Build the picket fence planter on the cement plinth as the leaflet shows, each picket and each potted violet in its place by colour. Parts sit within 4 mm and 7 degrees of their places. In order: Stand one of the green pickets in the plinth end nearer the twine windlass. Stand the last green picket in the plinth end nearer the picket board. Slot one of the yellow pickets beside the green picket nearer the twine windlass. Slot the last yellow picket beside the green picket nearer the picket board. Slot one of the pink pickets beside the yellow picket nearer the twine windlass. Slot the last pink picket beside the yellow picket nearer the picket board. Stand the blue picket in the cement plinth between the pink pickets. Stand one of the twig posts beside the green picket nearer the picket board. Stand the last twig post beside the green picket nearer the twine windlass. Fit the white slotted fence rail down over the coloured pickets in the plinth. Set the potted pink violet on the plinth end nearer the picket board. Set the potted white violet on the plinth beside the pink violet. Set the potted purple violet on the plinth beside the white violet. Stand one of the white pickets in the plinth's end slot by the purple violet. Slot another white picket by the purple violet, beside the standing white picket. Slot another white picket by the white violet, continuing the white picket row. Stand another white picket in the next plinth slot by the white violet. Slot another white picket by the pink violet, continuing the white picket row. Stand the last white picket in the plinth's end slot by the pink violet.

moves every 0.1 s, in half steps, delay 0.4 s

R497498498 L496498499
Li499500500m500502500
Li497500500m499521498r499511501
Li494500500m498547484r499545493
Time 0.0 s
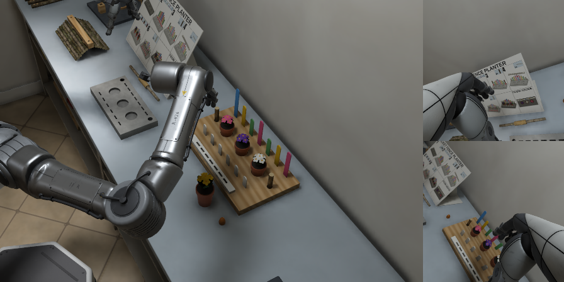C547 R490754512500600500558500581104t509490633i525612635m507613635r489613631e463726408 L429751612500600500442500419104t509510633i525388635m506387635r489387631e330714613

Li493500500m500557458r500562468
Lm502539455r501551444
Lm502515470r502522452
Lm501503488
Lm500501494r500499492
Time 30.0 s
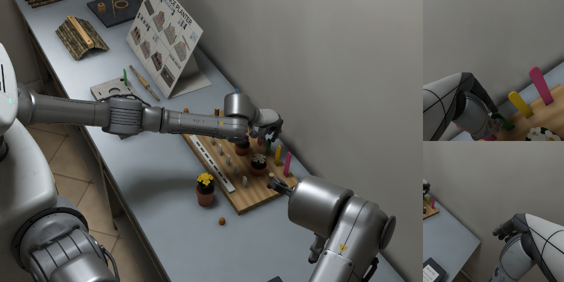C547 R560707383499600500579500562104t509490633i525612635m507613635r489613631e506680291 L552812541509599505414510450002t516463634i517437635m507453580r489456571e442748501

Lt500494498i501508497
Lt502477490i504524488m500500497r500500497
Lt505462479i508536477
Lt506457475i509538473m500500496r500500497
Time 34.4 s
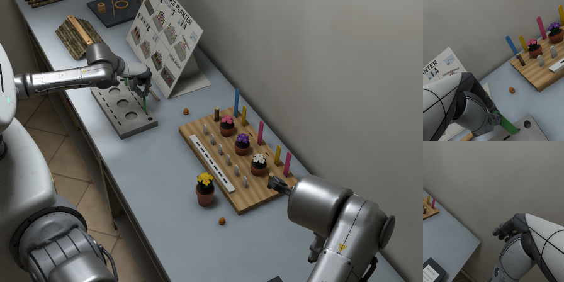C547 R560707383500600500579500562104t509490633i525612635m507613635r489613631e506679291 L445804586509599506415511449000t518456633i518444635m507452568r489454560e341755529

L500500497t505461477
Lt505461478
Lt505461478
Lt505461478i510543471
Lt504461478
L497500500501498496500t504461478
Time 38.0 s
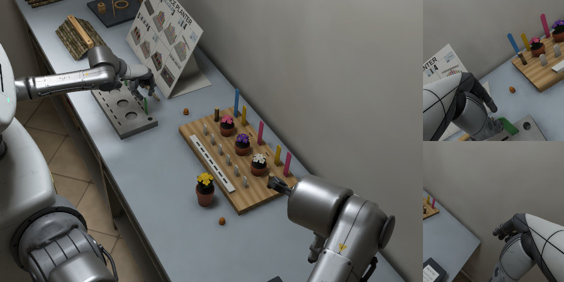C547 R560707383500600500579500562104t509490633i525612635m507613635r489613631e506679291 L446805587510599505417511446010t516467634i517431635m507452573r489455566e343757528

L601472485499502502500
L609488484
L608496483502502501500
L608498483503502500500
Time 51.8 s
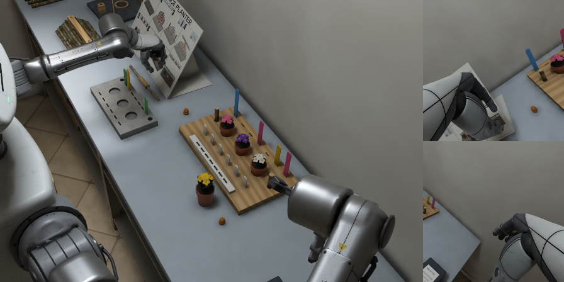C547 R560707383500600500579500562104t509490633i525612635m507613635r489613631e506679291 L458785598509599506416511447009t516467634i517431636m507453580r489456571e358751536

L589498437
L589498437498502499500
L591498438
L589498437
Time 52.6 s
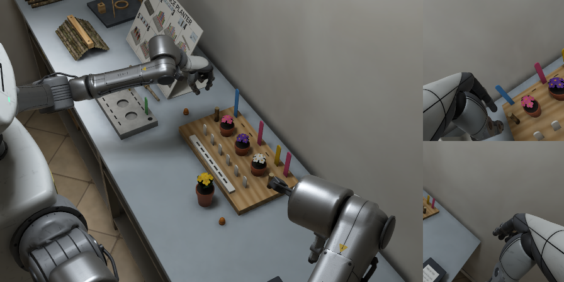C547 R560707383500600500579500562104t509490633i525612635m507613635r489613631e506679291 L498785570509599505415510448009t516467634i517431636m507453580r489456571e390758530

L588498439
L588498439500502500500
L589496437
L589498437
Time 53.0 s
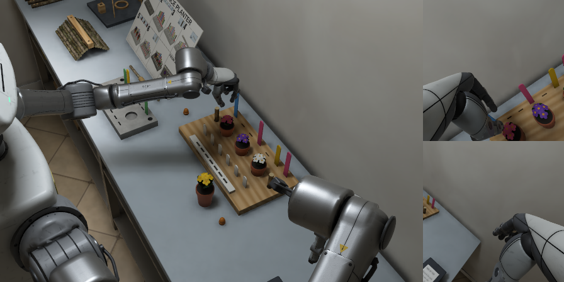C547 R560707383500600500579500562104t509490633i525612635m507613635r489613631e506680291 L519785557509599505415510449009t516467634i517431636m507453580r489456571e408758523

L587502437
L575520446
L559544457
L538554473
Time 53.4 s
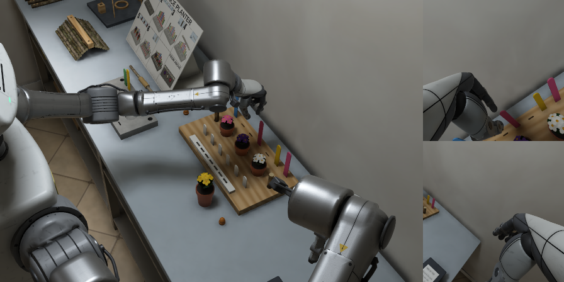C547 R560707383500600500579500562104t509490633i525612635m507613635r489613631e506679291 L539785543508600505414509450009t516467634i517431636m507453580r489456571e426753514

L514548488
L498530499
L493512502
hold
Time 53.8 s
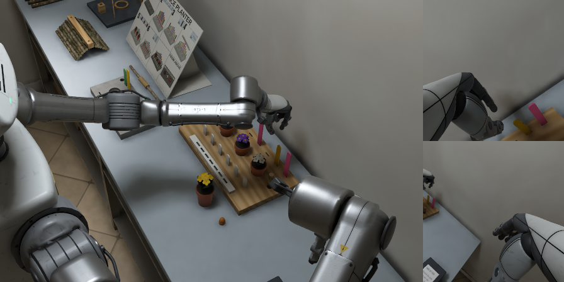C547 R560707383500600500579500562104t509490633i525612635m507613635r489613631e506679291 L556790531508600505414509450009t516467634i517431636m507453580r489456571e442746502

hold
hold
hold
L494498501
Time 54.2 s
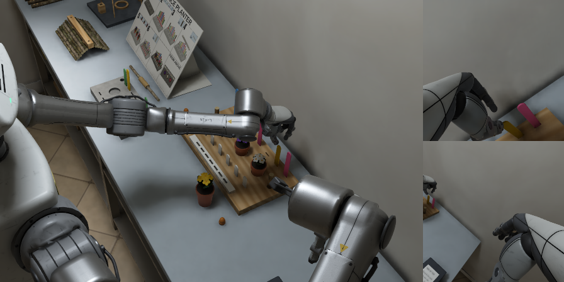C547 R560707383500600500579500562104t509490633i525612635m507613635r489613631e506679291 L559797530509600505414510450009t516467634i517431636m507453580r489456571e445746497

L492498501
hold
hold
hold
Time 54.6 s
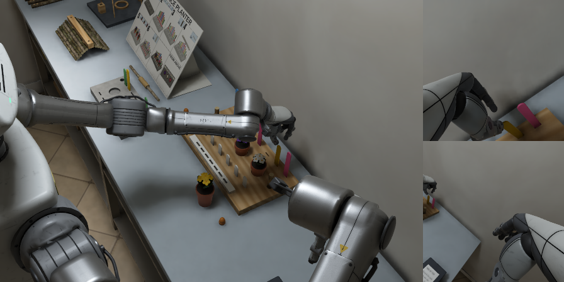C547 R560707383499600500579500562104t509490633i525612635m507613635r489613631e506679291 L559798530509599505414510450009t516467634i517431636m507453580r489456571e445746497

hold
L496510499
L496524499
L496532499
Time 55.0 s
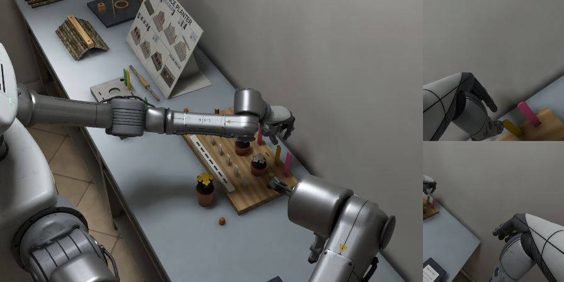C547 R560707383500600500579500562104t509490633i525612635m507613635r489613631e506679291 L558798530509599505414510450009t516467634i517431636m507453580r489456571e444747498

L497532498
L497526498
L494518501
L494508501
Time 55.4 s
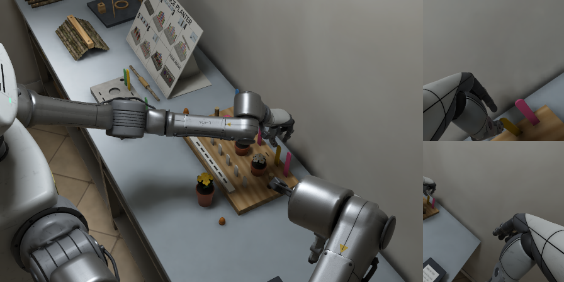C547 R560707383500600500579500562104t509490633i525612635m507613635r489613631e506679291 L558801530509599505414510450009t516467634i517431636m507453580r489456571e445747497

hold
hold
hold
hold
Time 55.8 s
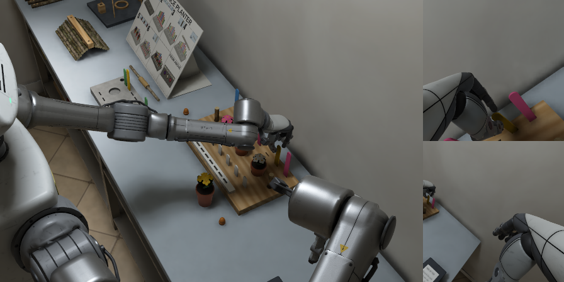C547 R560707383499600500579500562104t509490633i525612635m507613635r489613631e506679291 L558807530509599505414510450009t516467634i517431636m507453580r489456571e446747494

Lt500498500i499502500
Lt501495500i500505500
hold
Lt501496500i501506500
Lt501496500i501505500
Lt501496500i501505500
Lt500496500i500506500
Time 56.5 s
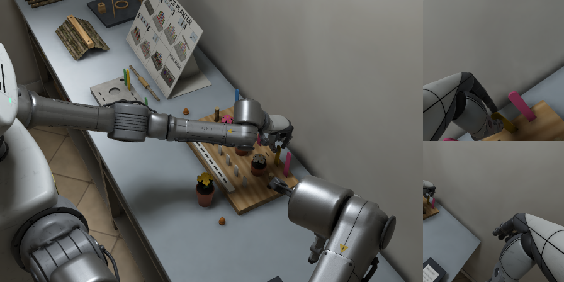C547 R560707383499600500579500562104t509490633i525612635m507613635r489613631e506679291 L558807530509599505414510450004t516464634i517434636m507453580r489456571e447747493

Lt500496500i500505500
Lt500499500i500503499
Lt501484493i503518492m500500499r500500499
Lt504468484i507533482m500500496r500500497
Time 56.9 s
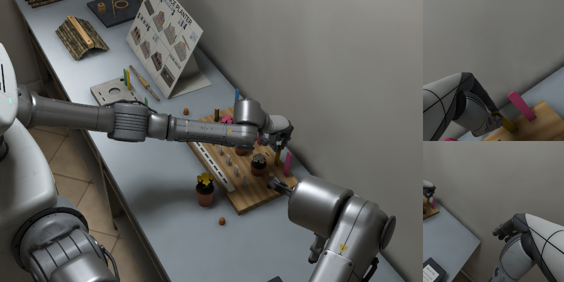C547 R560707383499600500579500562104t509490633i525612635m507613635r489613631e506679291 L558807530509599505414510450000t517459634i518440636m507453580r489456571e447747493

Lt506457474i509541472
L496494499t505458475i509540473m500500497r500500497
L496480499t505459476m500500497r500500497
L496466499t505460476i509541472m500500497r500500497
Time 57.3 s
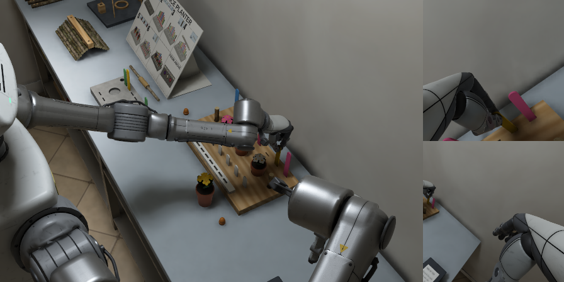C547 R560707383499600500579500562104t509490633i525612635m507613635r489613631e506679291 L558807530509599505414510450000t517457634i518444635m507453579r489456570e447747493

L494454498t505460476m500500497r500500497
L492444501t505460476m500500497r500499497e494490525
L485426506t505460476m500500497r500499497
L474412511t505460476m500500497r500499497
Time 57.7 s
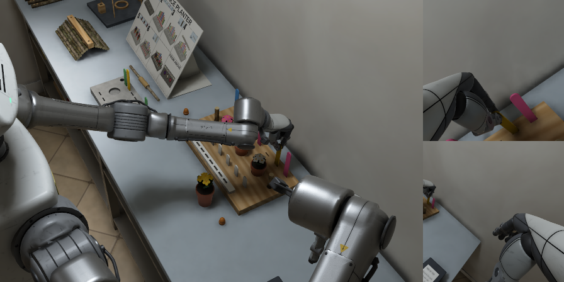C547 R560707383499600500579500562104t509490633i525612635m507613635r489613631e506679291 L559805530509599505414510450000t518456633i518444635m507453574r489456566e446747494

L456412522t505460476m500499497r500499498
L437422531t505460476
L420442540t505460476r500498499
L410464547t505460476
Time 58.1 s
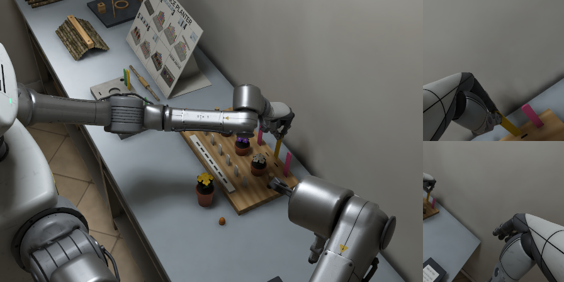C547 R560707383499600500579500562104t509490633i525612635m507613635r489613631e506680291 L557791531509599506414511450000t518456633i518444635m507453570r489455562e443747500

L405484551t505460476
L403496553t505460476e424520545
L402500551t505460476e421518543
L402500551t505460476e420516537
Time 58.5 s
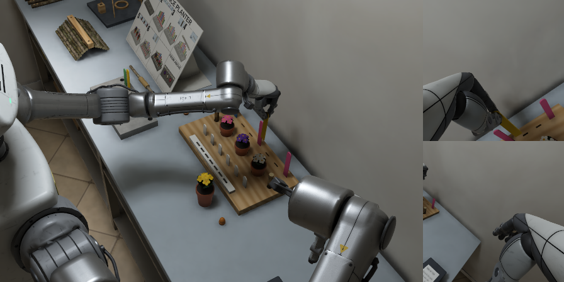C547 R560707383499600500579500562104t509490633i525612635m507613635r489613631e506680291 L543777538510599506414511450000t518456633i518444635m507452568r489453560e432750511

L402500551t505460476e420514533
L402500551t505460476e420510530
L401500553499498502500t505460476e420506527
L401500553t505460476e419502525
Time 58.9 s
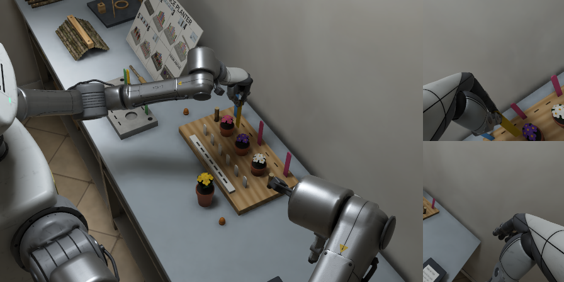C547 R560707383499600500579500562104t509490633i525612635m507613635r489613631e506680291 L523776549510599506414511450000t518456633i518444635m507452568r489453560e415755521

L402500551t505460476
L405500551t505460476
L405498551t505460476
L402498551t505460476
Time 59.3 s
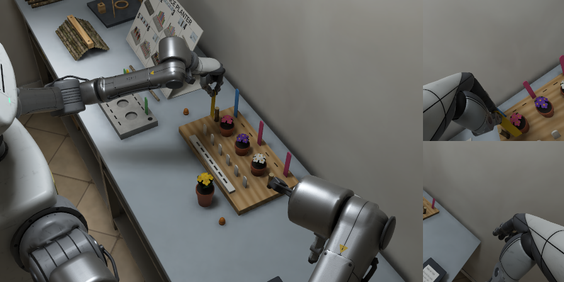C547 R560707383499600500579500562104t509490633i525612635m507613635r489613631e506680291 L502776560509599506415511449000t518456633i518444635m507452568r489453560e396758528

L402498551t505460477
L402500551t505460477
L405500551500498500500t505460476
L405498551t505460476
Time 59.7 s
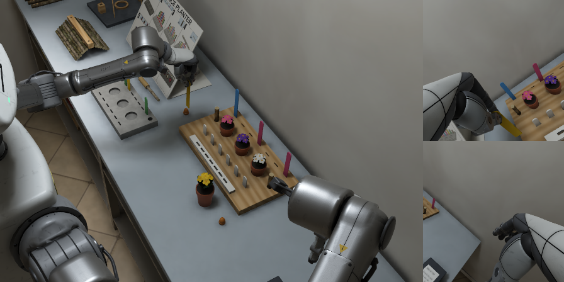C547 R560707383499600500579500562104t509490633i525612635m507613635r489613631e506680291 L482776571509599506415511449000t518456633i518444635m507452568r489453560e378758532

L403502550t505460476
L407510548t505460477
L423536540t505460477
L443562530t505460477
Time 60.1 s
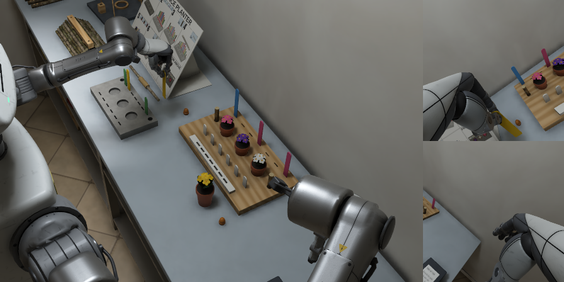C547 R560707383499600500579500562104t509490633i525612635m507613635r489613631e506680291 L461776582509599506415511448000t518456633i518444635m507452568r489453560e359755533

L465582516t505460477
L486586505t505460477
L497572498t505460477
L500548497t505460477
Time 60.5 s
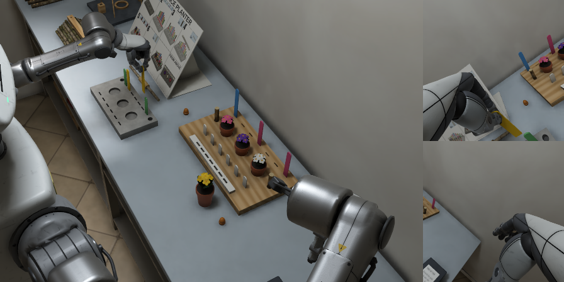C547 R560707383500600500579500562104t509490633i525612635m507613635r489613631e506680291 L444781591509599505415511449000t518456633i518444635m507452568r489453560e345752532

L498524499t505460477
Lt505460477
Lt505460477
Lt505460477
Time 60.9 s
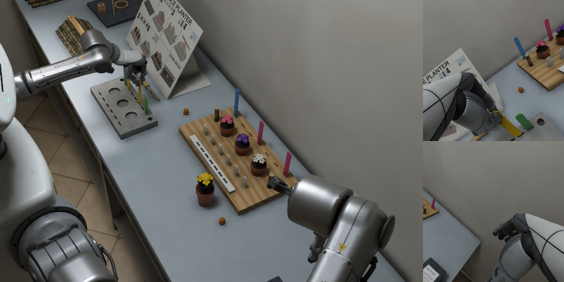C547 R560707383500600500579500562104t509490633i525612635m507613635r489613631e506679291 L441798593509599505415510448000t518456633i518444635m507452568r489453560e343757527

Lt505460477
Lt505460477
L501498498t504460477
Lt504460477
Lt504460477
Lt504460477
Lt504460477
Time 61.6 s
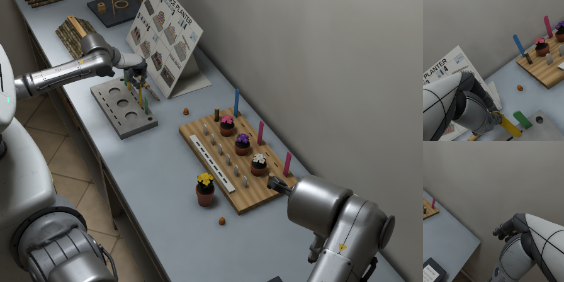C547 R560707383500600500579500562104t509490633i525612635m507613635r489613631e506679291 L441800593509599506415511448000t518456633i518444635m507452568r489453560e343759526

Lt504460477
L498500499501498496500t504460477
L497506498504496491500t504460477
L494510498506494489500t504460477
L494510498505496494500t504460477
L497510498t504460477
L498510499t504461477
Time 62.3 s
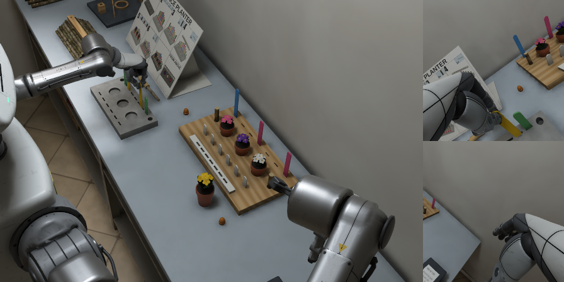C547 R560707383500600500579500562104t509490633i525612635m507613635r489613631e506679291 L441800593510599506415512448000t518456633i518444635m507452568r489453560e343759526

L500508500t504461477
L500508500t504460477
L500508500499500502500t504460477
L502508501498500503500t504461477
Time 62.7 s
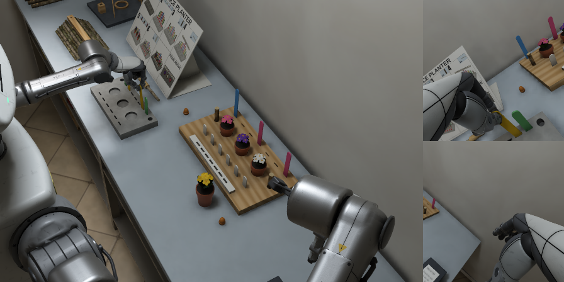C547 R560707383500600500579500562104t509490633i525612635m507613635r489613631e506679291 L441802592515599509418517446000t518456633i518444635m507452568r489453560e342763522

L503508502496500505500t504461477
L503510502496500505500t504461477
L503508502498500506500t504461477
Lt504461477
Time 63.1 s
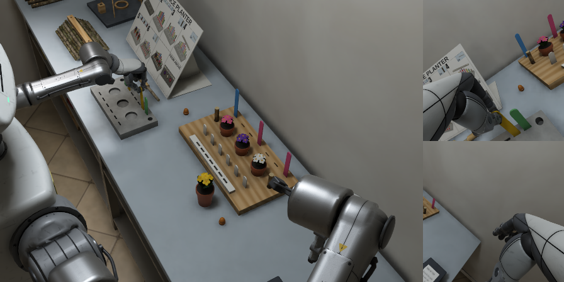C547 R560707383500600500579500562104t509490633i525612635m507613635r489613631e506679291 L441805593514599509417517446000t518456633i518444635m507452568r489453560e343763522

L498500499500500500500t504461477
L496498499t504461477
Lt504461477
Lt504461477
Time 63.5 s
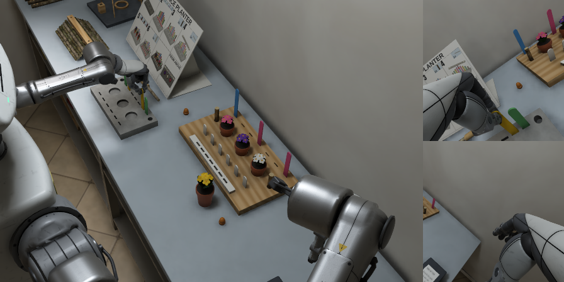C547 R560707383500600500579500562104t509490633i525612635m507613635r489613631e506679291 L442807593510599506417512446000t518456633i518444635m507452568r489453560e346763524

Lt504462479i509540474
Lt502480492i504521490
L498500499t500501500i501500500
Li500499500
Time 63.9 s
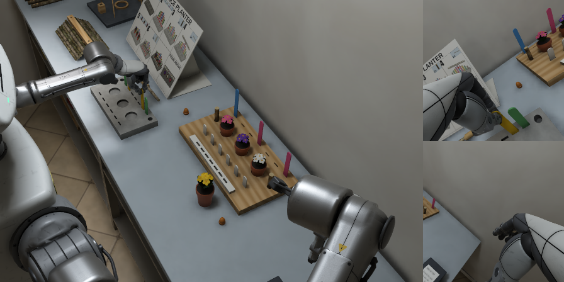C547 R560707383500600500579500562104t509490633i525612635m507613635r489613631e506679291 L442807593510599506417512446000t518456633i518444635m507452568r489453560e346763524

hold
Lt500500499i500500499
Lt500501500i500499500
L498488499t499505500i499495500m500500501r500501501
L498472499t498510500i498490499m500500502r500502505
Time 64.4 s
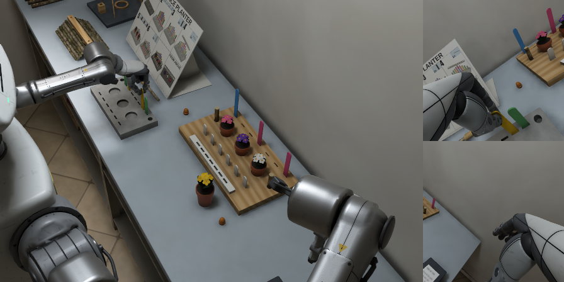C547 R560707383500600500579500562104t509490633i525612635m507613635r489613631e506679291 L442807593510599506417512446000t517458634i518441636m507452568r489453560e346763524

L498456499t499508501i499491500m500501508r500503507
L500446497i499495500m500501505r500502507
L512436494m500503505r500501505
L531422488t500499500m500501504r500500504
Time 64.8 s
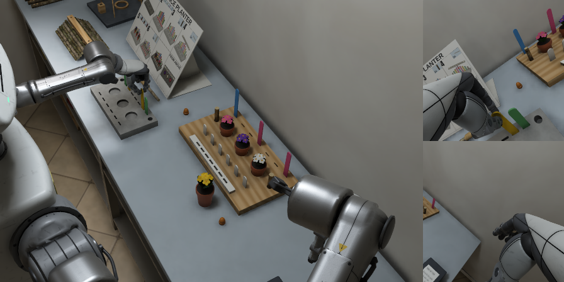C547 R560707383500600500579500562104t509490633i525612635m507613635r489613631e506679291 L442806593510599506417512446000t517461634i517438635m507452569r489454561e346763524

L560432477t500499500
L582458467499502502500r500500501
L597482460m500499502
L600492460500502500500
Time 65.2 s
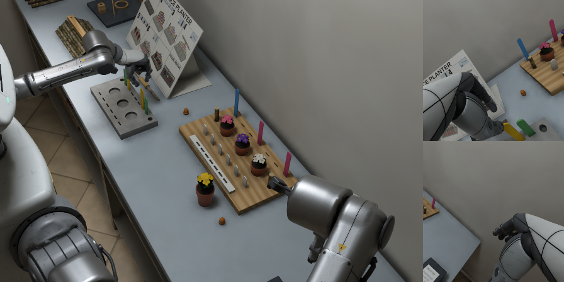C547 R560707383500600500579500562104t509490633i525612635m507613635r489613631e506679291 L444793592510599507417512446009t515468634i516431635m507454576r489456569e345759527

L599498457m500499502
L599498457500502500500
L598498459
L600496460
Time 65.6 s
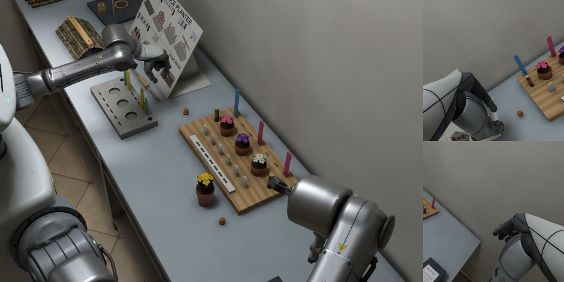C547 R560707383500600500579500562104t509490633i525612635m507613635r489613631e506679291 L463786585509599506416511446009t516467634i516431635m507454579r489456571e357758531

L600498460501502498500
L599498457
L598498459500502500500
L598498459
